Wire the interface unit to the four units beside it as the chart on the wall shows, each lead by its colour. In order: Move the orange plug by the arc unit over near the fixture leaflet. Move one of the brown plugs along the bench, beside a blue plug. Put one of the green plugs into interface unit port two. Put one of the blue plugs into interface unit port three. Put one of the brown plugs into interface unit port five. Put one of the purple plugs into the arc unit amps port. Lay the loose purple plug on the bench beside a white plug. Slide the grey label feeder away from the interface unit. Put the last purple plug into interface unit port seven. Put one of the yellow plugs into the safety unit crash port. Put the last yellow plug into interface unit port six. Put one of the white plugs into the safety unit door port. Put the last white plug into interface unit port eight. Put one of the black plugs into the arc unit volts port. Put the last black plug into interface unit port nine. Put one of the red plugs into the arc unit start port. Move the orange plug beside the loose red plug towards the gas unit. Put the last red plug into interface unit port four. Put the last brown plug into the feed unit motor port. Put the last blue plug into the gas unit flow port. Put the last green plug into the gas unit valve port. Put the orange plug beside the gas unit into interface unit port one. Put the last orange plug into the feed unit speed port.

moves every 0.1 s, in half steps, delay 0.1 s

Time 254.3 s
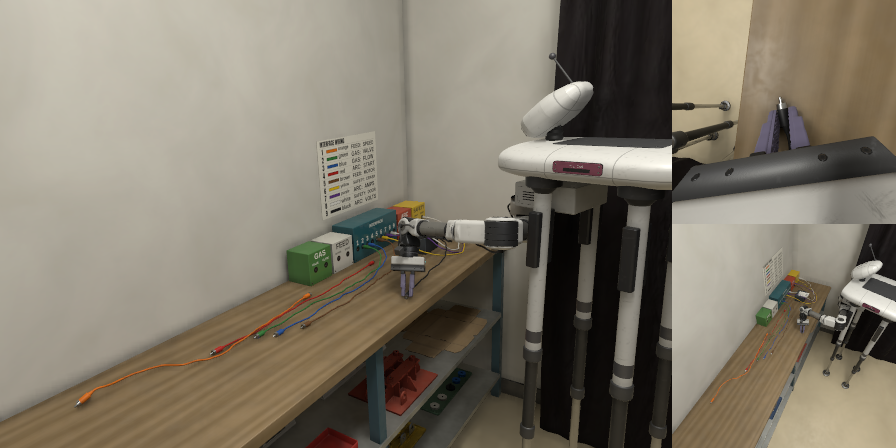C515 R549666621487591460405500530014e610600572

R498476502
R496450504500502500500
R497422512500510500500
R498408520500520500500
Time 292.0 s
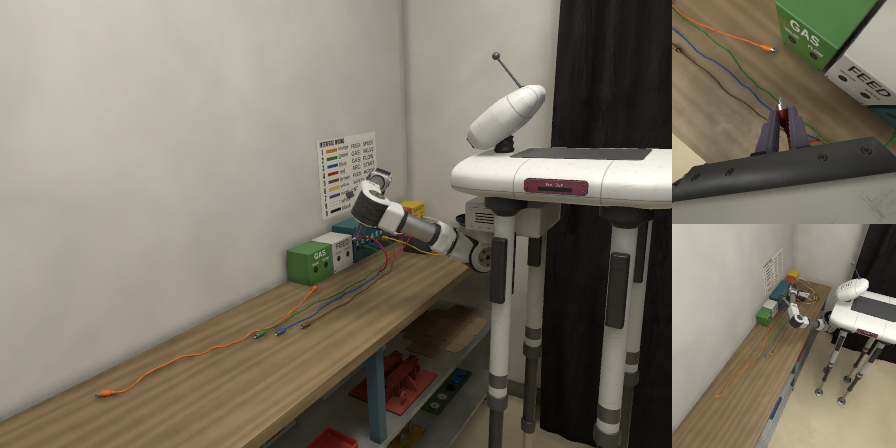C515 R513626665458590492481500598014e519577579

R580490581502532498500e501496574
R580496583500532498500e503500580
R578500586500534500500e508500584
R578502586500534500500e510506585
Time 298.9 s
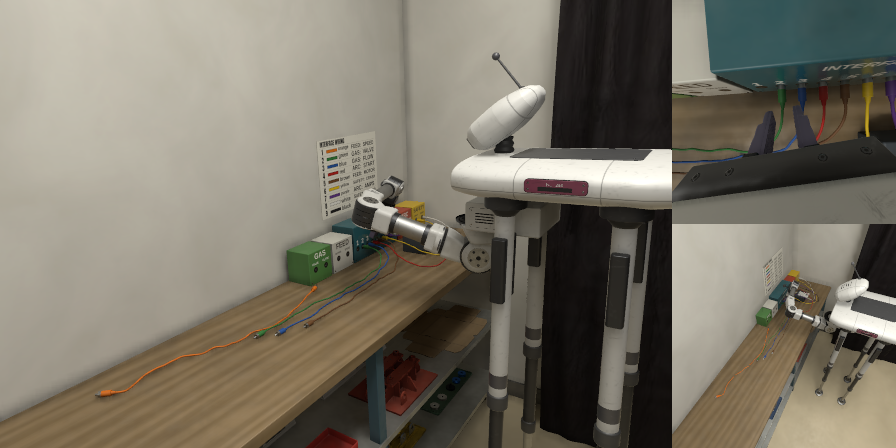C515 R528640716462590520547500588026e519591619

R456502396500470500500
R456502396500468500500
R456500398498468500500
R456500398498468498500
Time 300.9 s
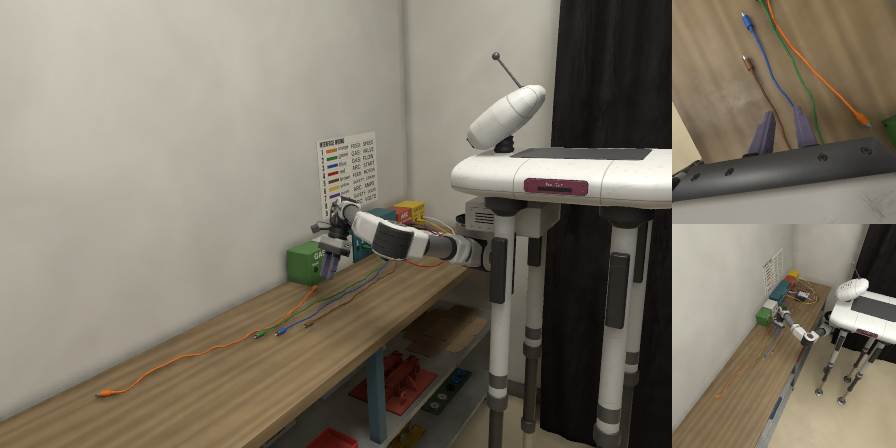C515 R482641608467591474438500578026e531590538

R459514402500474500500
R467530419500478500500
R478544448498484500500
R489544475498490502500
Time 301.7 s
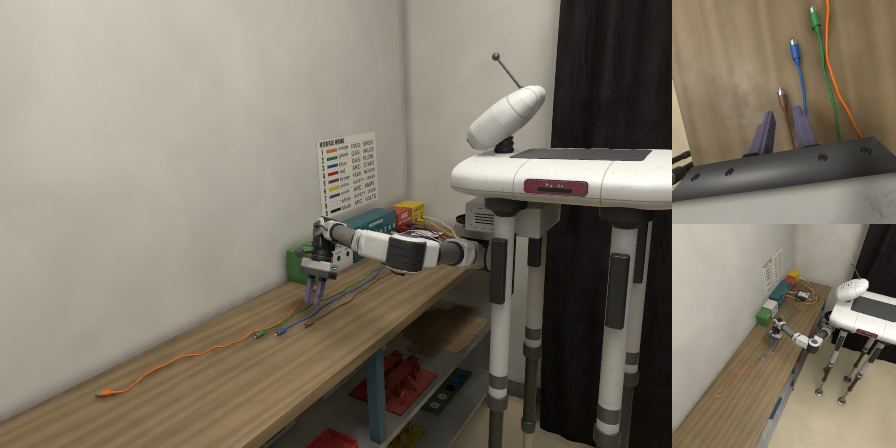C515 R472651585474590466421500562026e537596529

hold
hold
R492520485500498500500
R485540472500496500500
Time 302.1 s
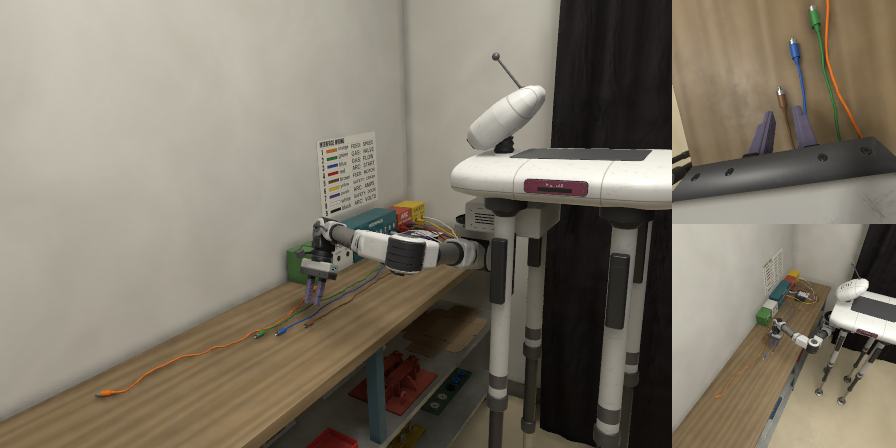C515 R472651585474590466421500562026e537596529

R485554472
R490554481500498500500
R495544491
R498530498
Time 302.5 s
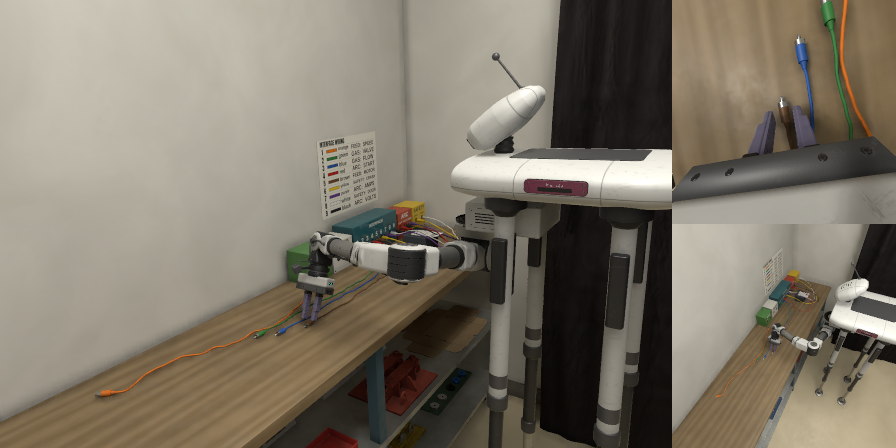C515 R469663580475591466420500560026e537601527

R498516500
R500510500
hold
hold
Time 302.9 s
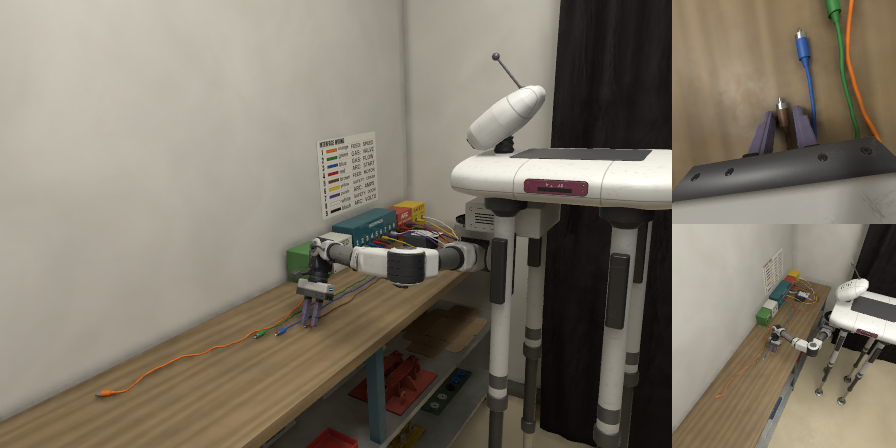C515 R469666580475590466420500560026e536603526

R500502500500500500474
hold
hold
hold
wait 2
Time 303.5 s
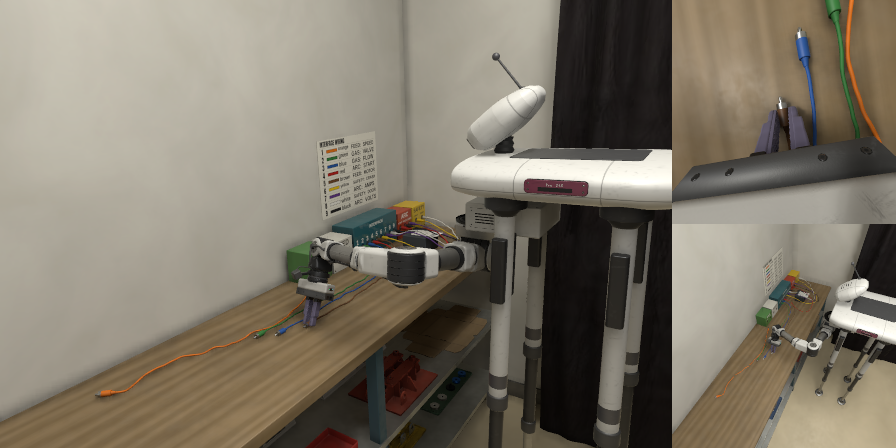C515 R469666580474590466420500560014e536603526

R500490502
R498466502
R497438508500506500500
R496416515500518500500
R502410532500528500500
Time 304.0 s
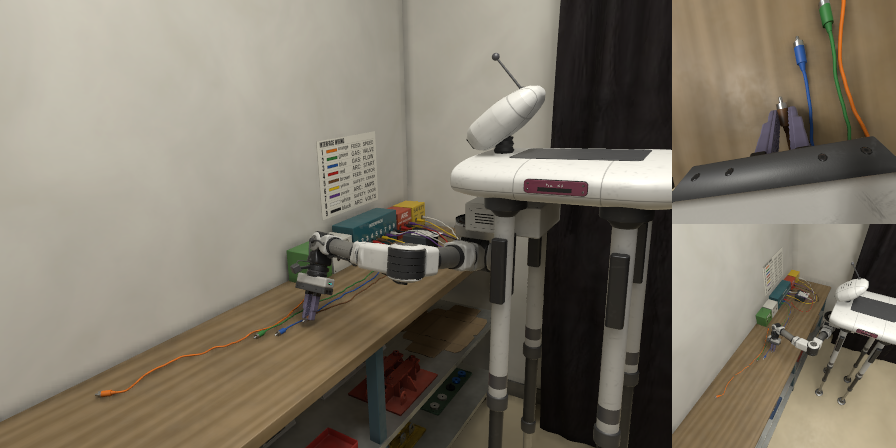C515 R468659580474590466421500561013e537599527

R512418553500534500500
R523442574500536500500
R530468585500536500500
R535488591500538500500
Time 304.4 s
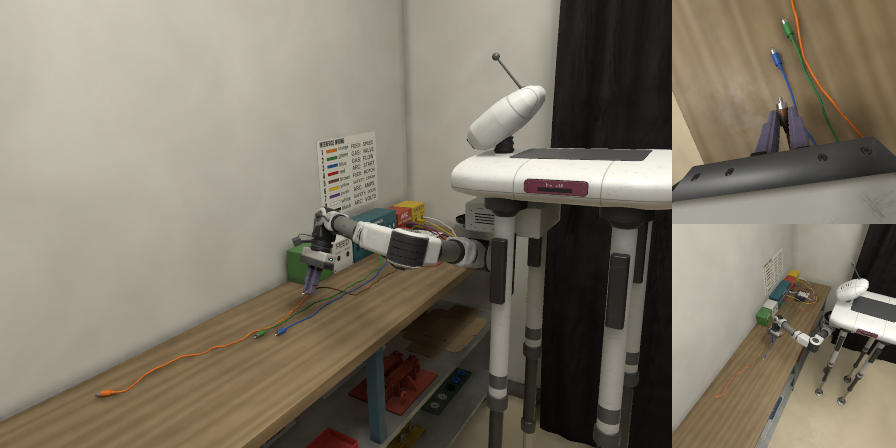C515 R470642591467590473437500578013e538592529

R534496589502538500500
R534500587502536498500e475508525
R534500585500536498500e473508527
R534500585500538500500
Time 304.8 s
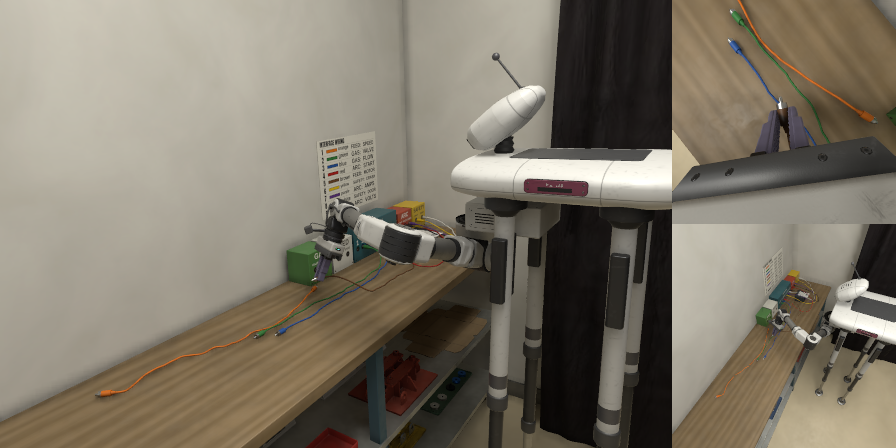C515 R478640610461591483460500592013e533591535

R534500583502538500500
R534500583502536500500
R534500583500536500500
R534500583500538500500
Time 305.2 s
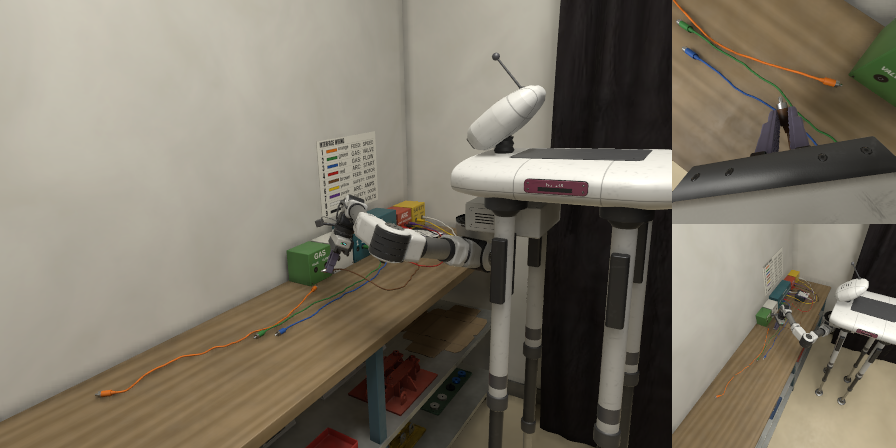C515 R485640627458591495487500599013e528592542

R534500583500538500500
R532500585502536500500
R534500587502536500500
R534500589500536500500
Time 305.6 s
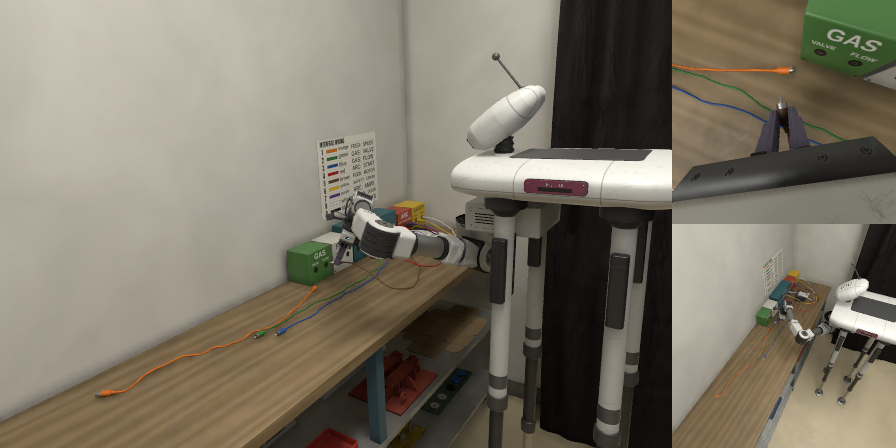C515 R492640645458591506514500599013e522592551

R537500590500538500500
R537502594502538500500
R537504596502536500500
R529516595500534500500
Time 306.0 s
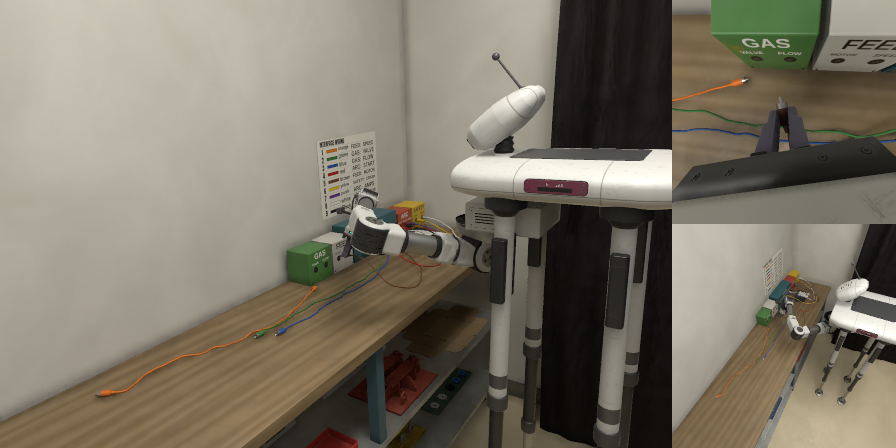C515 R500641665461591517541500591013e517593564

R518538588500532500500
R502554570502524500500
R487556542502512500500
R478542521
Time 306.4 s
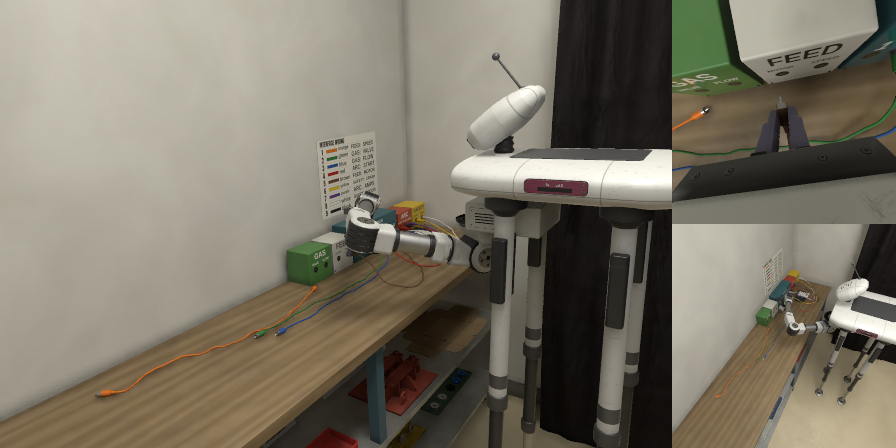C515 R504648683467591525560500580013e512597578

R481522512
R487508508
hold
R498500502
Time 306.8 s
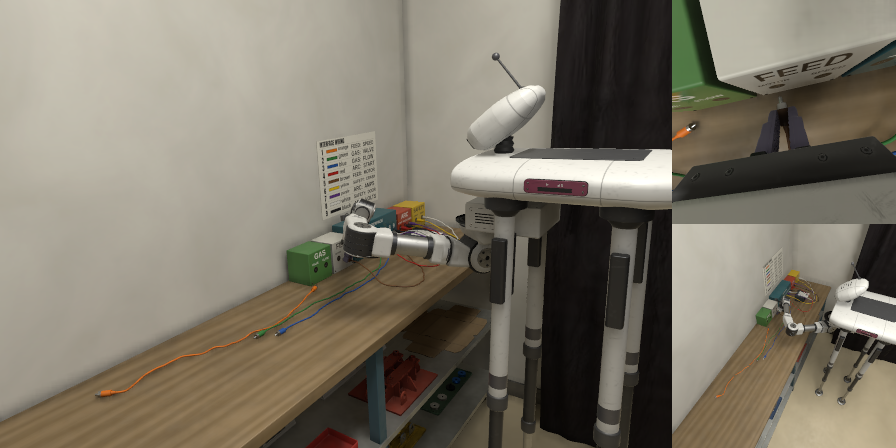C515 R501654687467591526561500579013e511601581

hold
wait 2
R496500500
R492500503500500502500
R491500505
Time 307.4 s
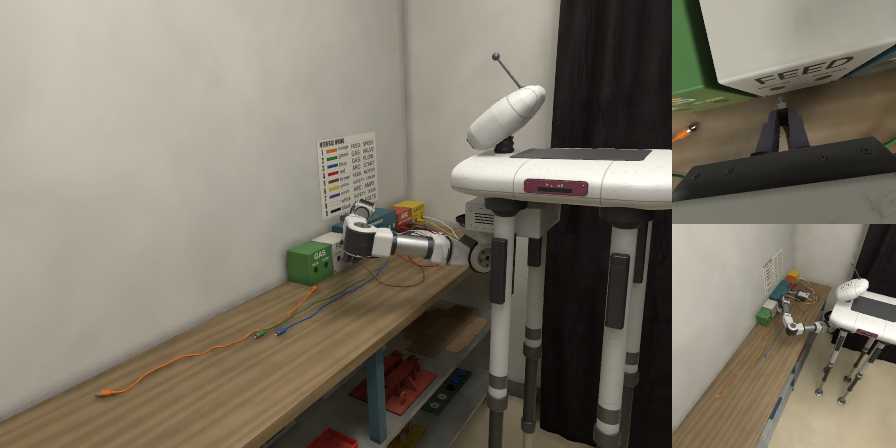C515 R500654687467591526561500579013e511601581

R491498507
R491498507
R491500507
R491500507
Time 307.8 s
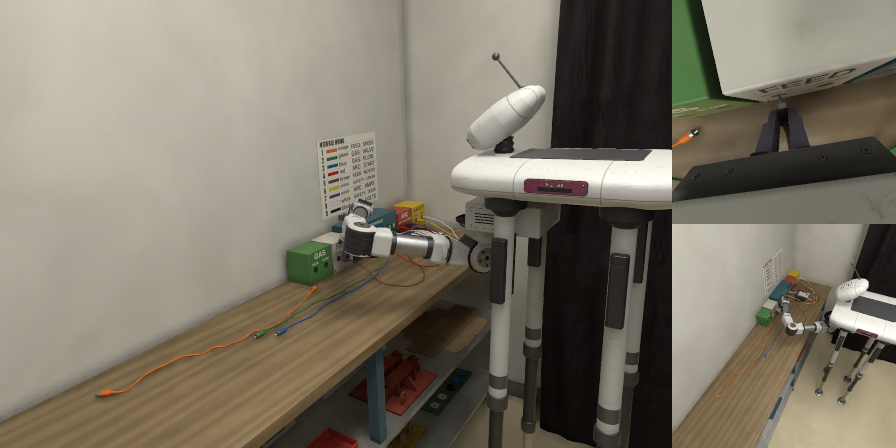C515 R498654688466590526561500579013e511601582

R489500507
R489500509
R487500510500500502500
R485500512
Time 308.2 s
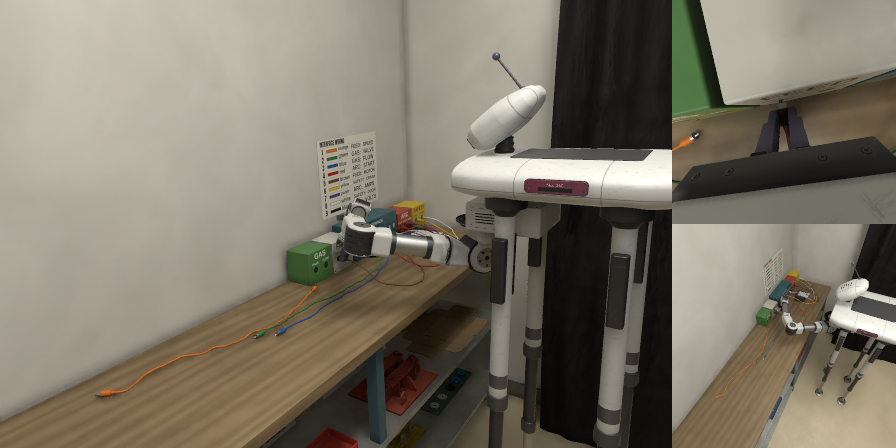C515 R497654689467591526561500579013e511601584

R483500512
R500500500500500500500
R500500500502500502500
hold
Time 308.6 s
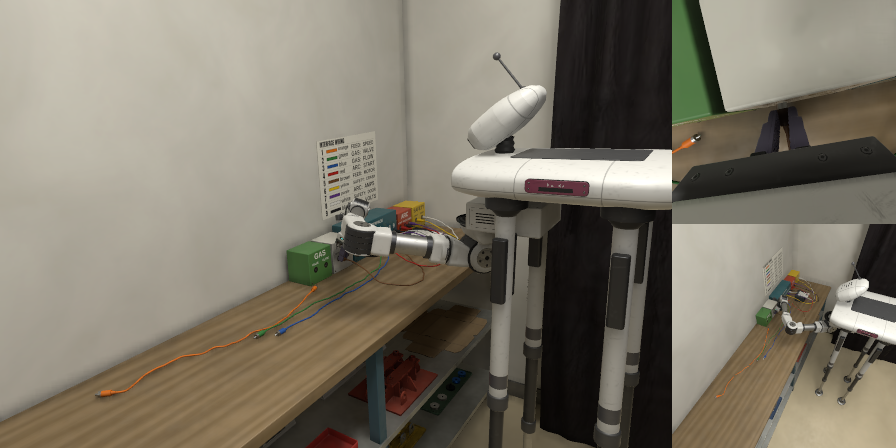C515 R496654690467591525561501579013e511601585

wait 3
R500500500
R502500500
hold
hold
R502500498500500500514
R502500498500500500512
hold
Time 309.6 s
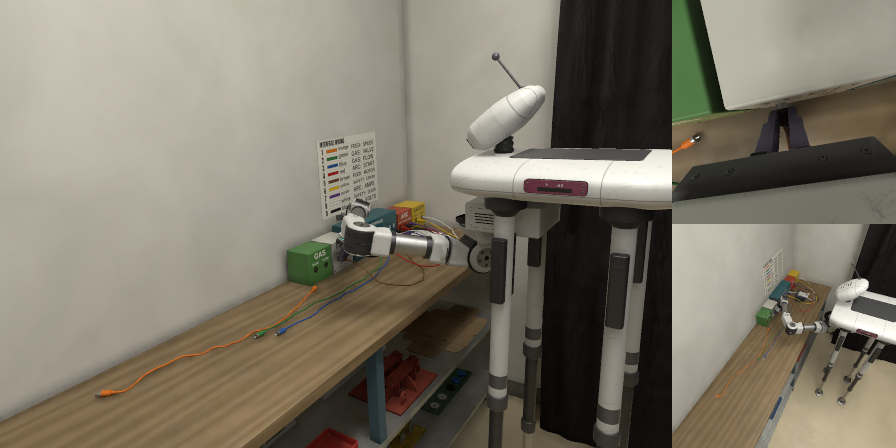C515 R496654690466590526561501579013e511601584

hold
hold
hold
hold
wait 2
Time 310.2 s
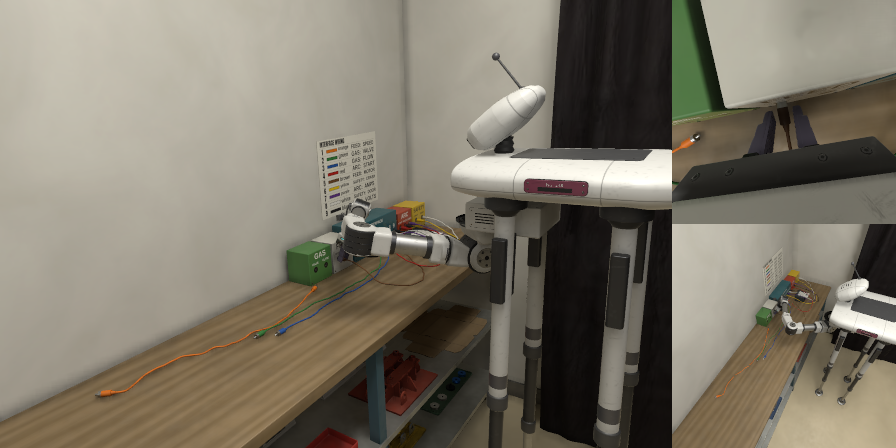C515 R497654689466590526561501579025e511601584

hold
R504486498
R509464493
R505448473500494500500
R495442442500484500500
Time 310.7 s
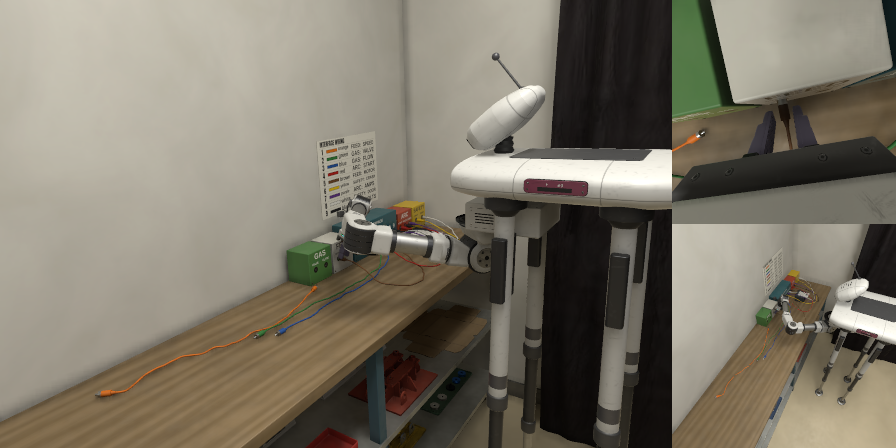C515 R498649688466590526561501579025e511599583

R480452418500474500500
R468474401500466500500
R462492396500462500500
R458498396500462500500
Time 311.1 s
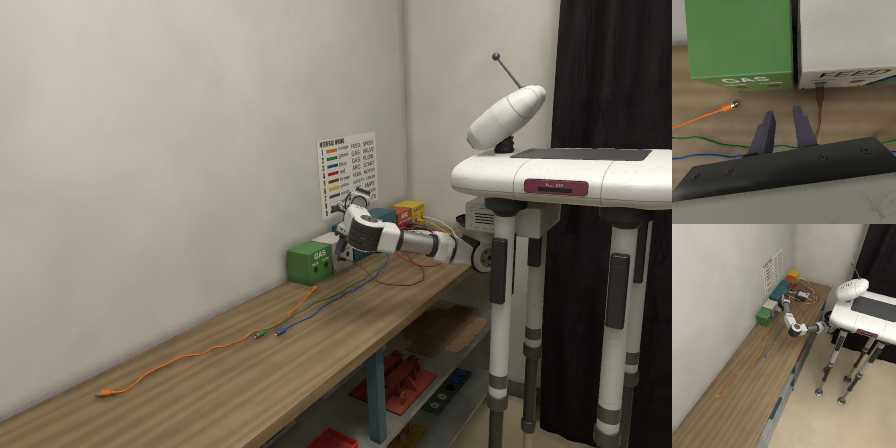C515 R493641670461590518544500590025e515593571

R458500400500462500500
R460500402500462498500
R461500406500462498500
R461500408498462500500
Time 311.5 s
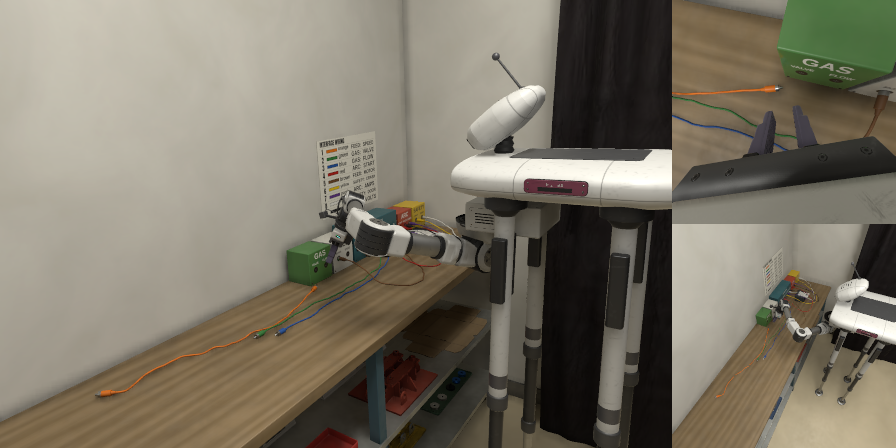C515 R484640649458590508517499599025e520592556

R463502408498462500500
R463502410500462500500
R463500408500460500500
R461500408500460500500
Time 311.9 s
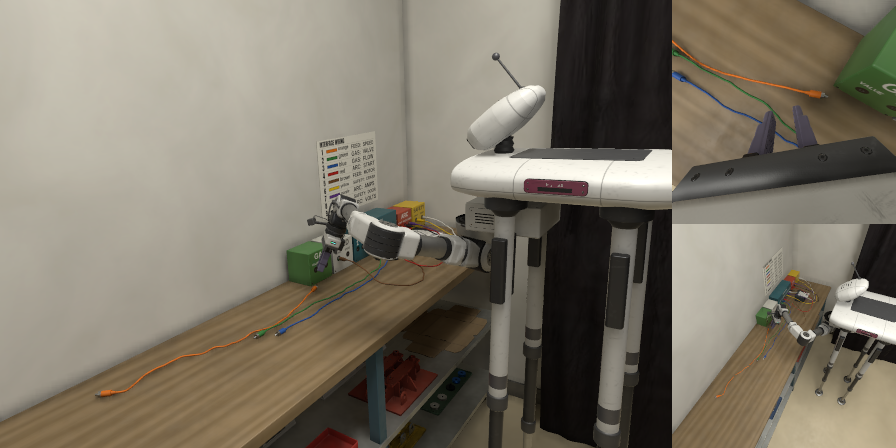C515 R476641629458591496489499599025e525591546

R461500410500462500500
R463500408498462500500e519506470
R463500406498462500500e519506472
R461502406500462500500
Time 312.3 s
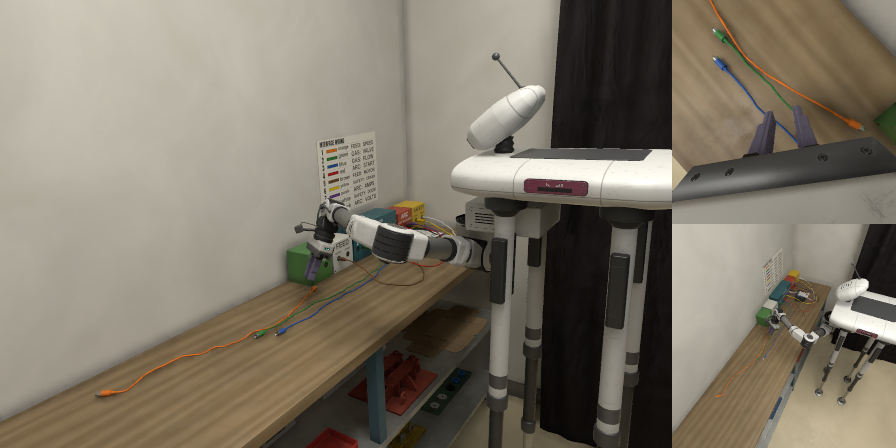C515 R467641607461591482458500591025e531592537

R461500404500462500500
R460500400500462500500
R460506398500462500500
R458514398500464500500
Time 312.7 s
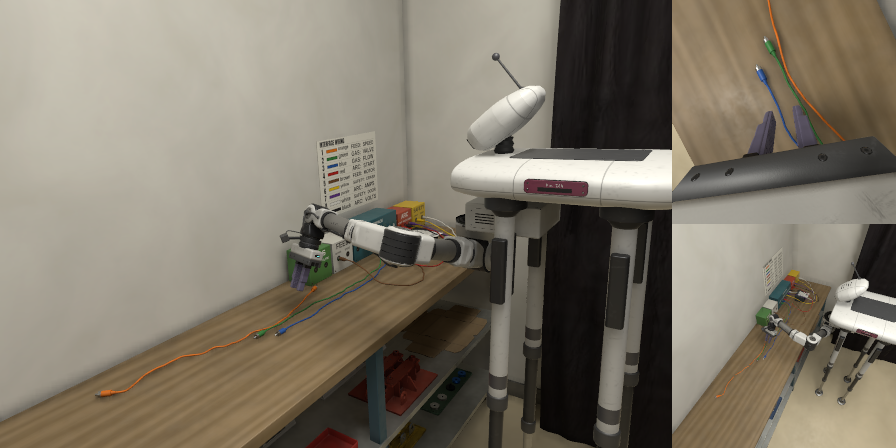C515 R459641589467591474437499577025e534592533

R464528416500470500500
R477544444498476500500
R489544473498486500500
R495532493
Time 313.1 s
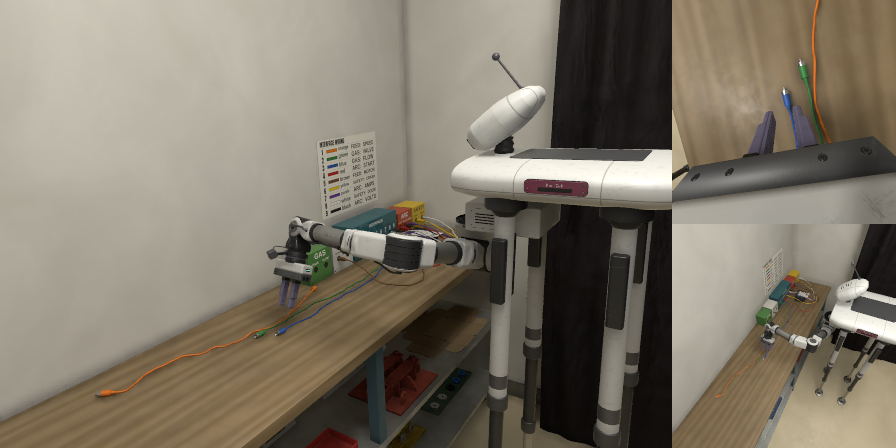C515 R453648573474591467422500563025e535595531

R498518498
R500508502
R500504502
hold
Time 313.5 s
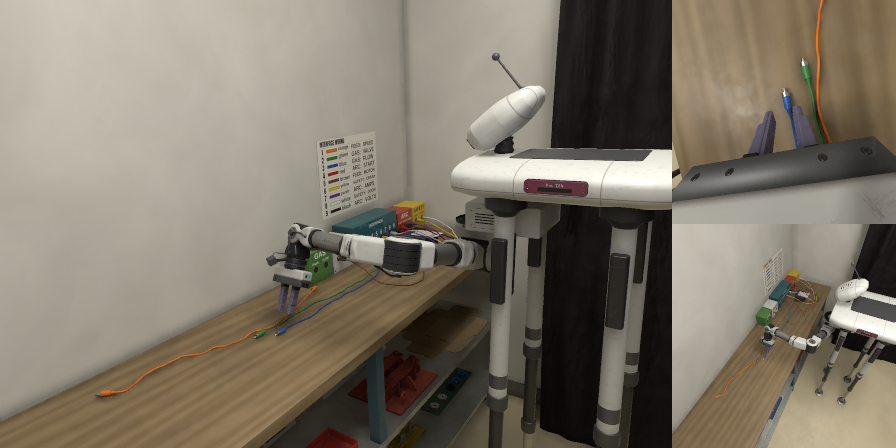C515 R452651573474591467422500562025e534597530

hold
hold
R489518491500498500500
R478540482500496500500
R478554482500496500500
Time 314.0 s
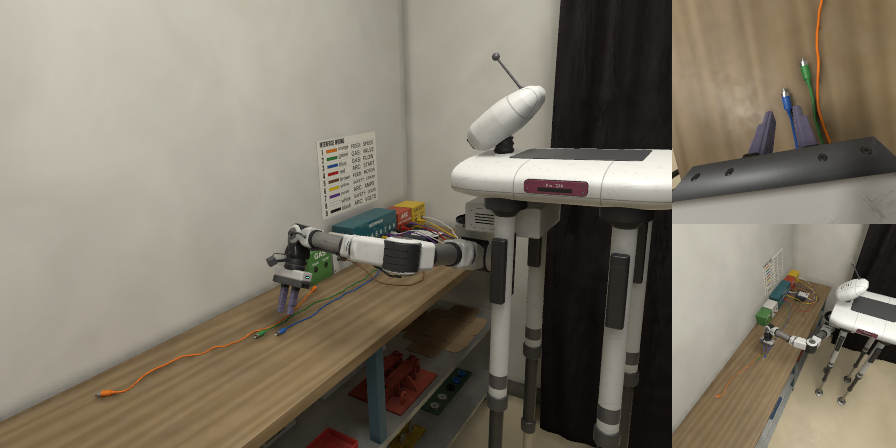C515 R452653572474591467421500562025e534598531

R487552489
R493542495500498502500
R498528498
R500516500
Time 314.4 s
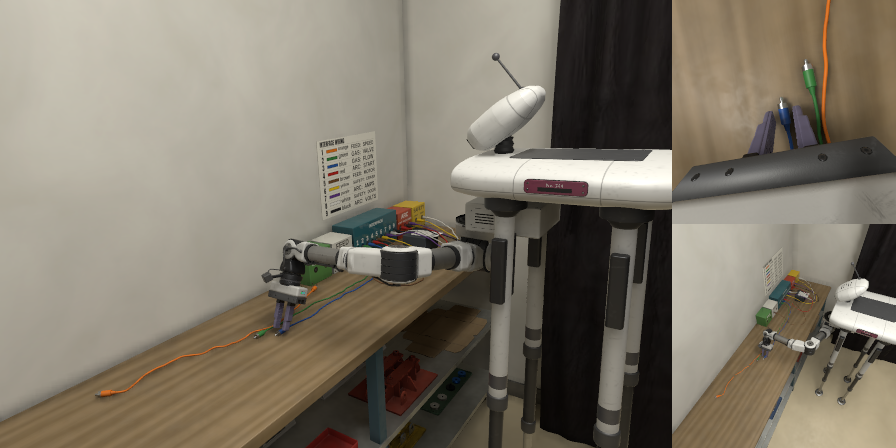C515 R448663570474591466420500560025e532603531

R500508500
hold
hold
R500502500500500500475
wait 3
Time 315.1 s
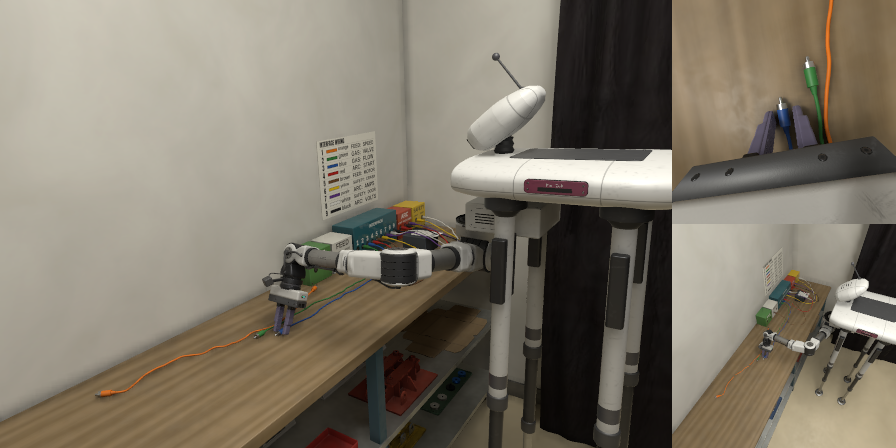C515 R448666570474590466420499560025e532604531

hold
hold
R498490502
R496466504
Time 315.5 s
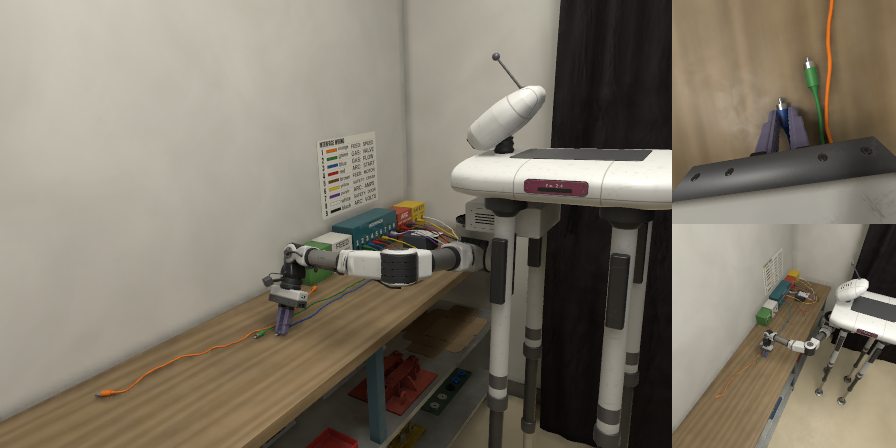C515 R448666570474590466420499560014e532604530

R497436508500508500500
R498416514500520500500
R505410530500530500500
R516420551500534500500
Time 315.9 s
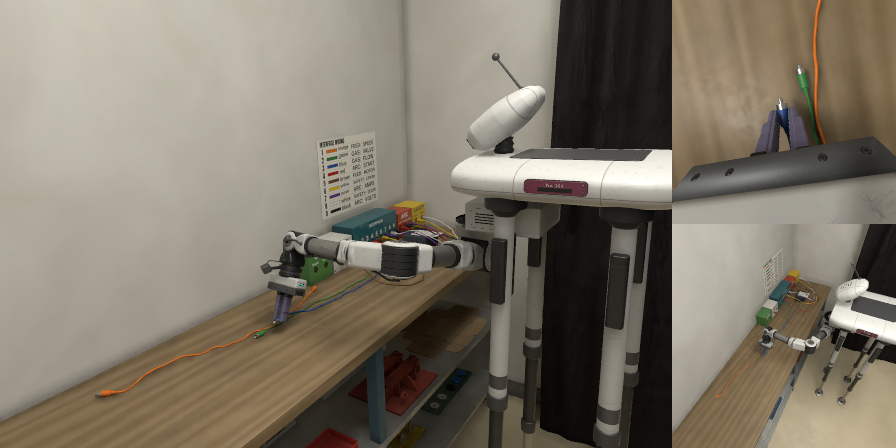C515 R448654571472590468424499565014e533599531

R528442569500536500500
R537468580500536498500
R542488584500536498500
R542496584500536500500
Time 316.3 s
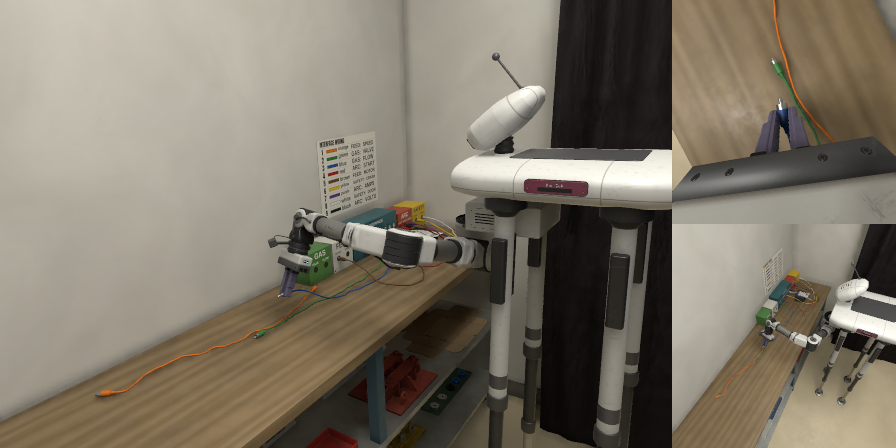C515 R453641585465590476443500582014e535592532

R542500582500536500500
R541500580500538500500
R541500578502538500500
R541500576502536498500e485510512
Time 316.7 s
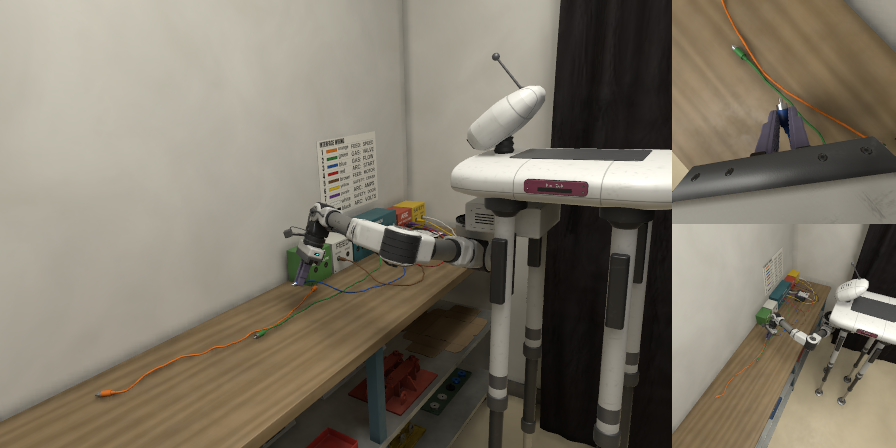C515 R462641602459590486468500595014e534592533

R539500576500536498500
R539502578500538500500
R541502578500538500500
R541500578500536500500
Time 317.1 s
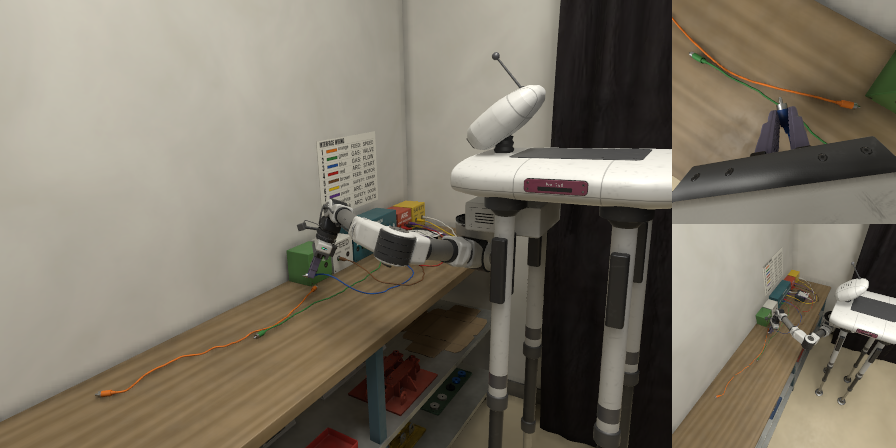C515 R471641619457590498495500600014e531593536

R539500580500536500500
R542500582502536500500
R544500582502536500500
R544500584500538500500
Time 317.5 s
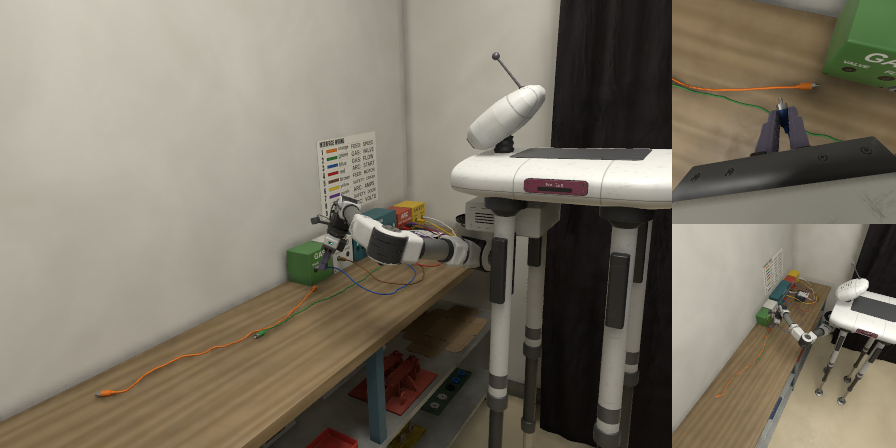C515 R480641636458590509521500598014e526594543

R544500587500538498500
R545504591500536498500
R539518590500534500500
R526540586502532500500
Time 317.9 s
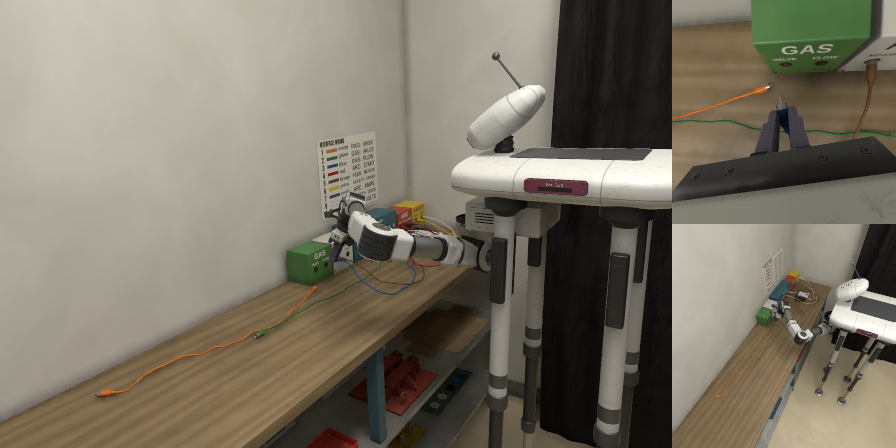C515 R490641654463591520547500588014e520594553

R508552568502524500500
R489556542500512500500
R480544522
R481524512
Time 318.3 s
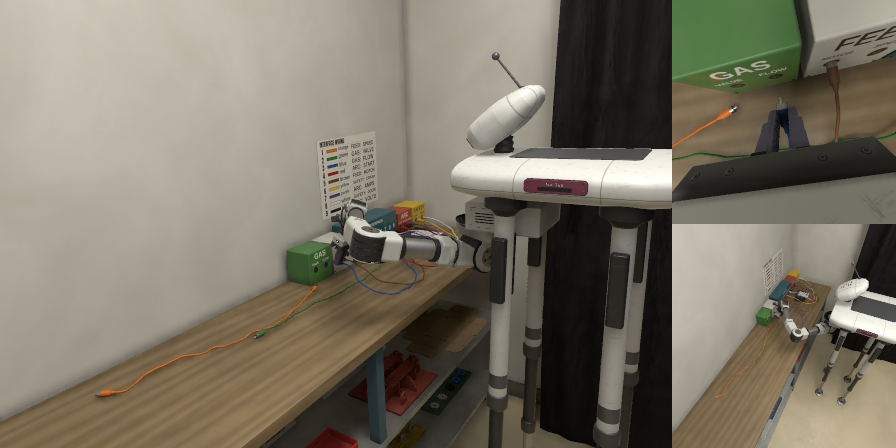C515 R491652669467591526562500579014e514601564

R487506508
hold
hold
R500500500
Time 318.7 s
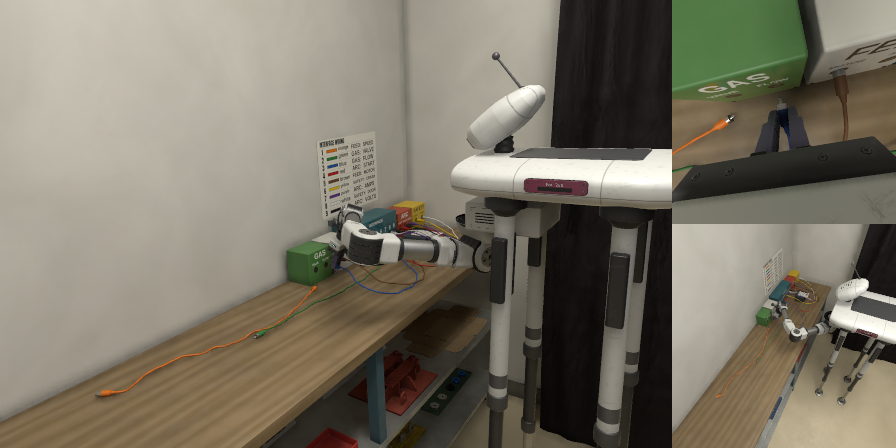C515 R489654671467591526562500579014e514601565

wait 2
R498500502
R493500505
R491500505
R491500505502500500500
R491500505
